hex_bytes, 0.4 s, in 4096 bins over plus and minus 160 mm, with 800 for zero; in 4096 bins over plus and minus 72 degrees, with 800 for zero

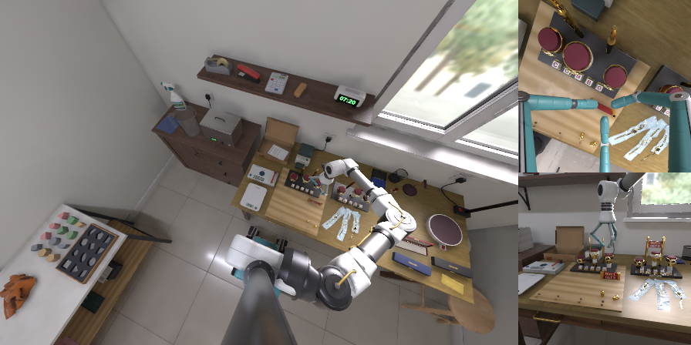R 399 1114 409, 0 100 0, 92 0 -39, 26, tips 0 -19 167, 17 9 167, -17 10 168. Base. Camera 1259, 0 91 42, 100 1 0

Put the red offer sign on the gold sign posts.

5E0933B9F7FF7FDA46DA1800800800800800800800800800800800800
